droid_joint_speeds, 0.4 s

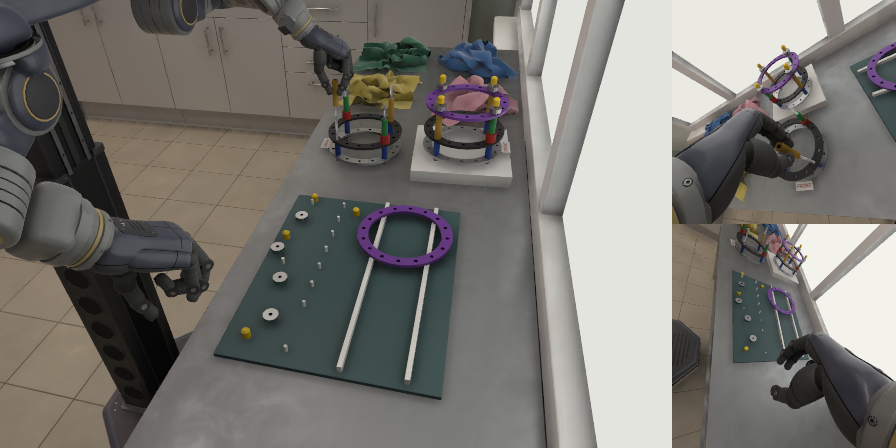R joints 88 65 -55 100 98 -102 -46, 368 -374 218, 0 0 -100, 57 82 0, 33, tips 14 23 125, 24 71 125, 6 71 126, -10 40 66, -21 39 59. L joints 89 83 -84 132 56 -79 61, 390 316 183, 2 0 -100, -95 -31 -2, 4, tips 15 -36 124, 23 -56 125, 6 -54 125, -10 -42 56, -22 -41 51. Torso joints 664. Base. Camera 675 -721 641, -22 76 -62, 97 24 -4

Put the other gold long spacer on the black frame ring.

[0.00, 0.00, 0.00, 0.00, 0.00, 0.00, 0.00, 0.66, 0.000, 0.000, 0.000, 0.000, 0.000, 0.000, 0.000, 0.000, 0.000, 0.000, 0.000, 0.000, 0.000, 0.000, 0.000, 0.01, -0.03, -0.05, 0.01, -0.05, 0.02, 0.00, 1.00, 0.000, 0.000, 0.000, 0.000, 0.000, 0.000, 0.000, 0.000, 0.000, 0.000, 0.000, 0.000, 0.000, 0.000, 0.000, 0.000, 0.000, 0.000, 0.000]
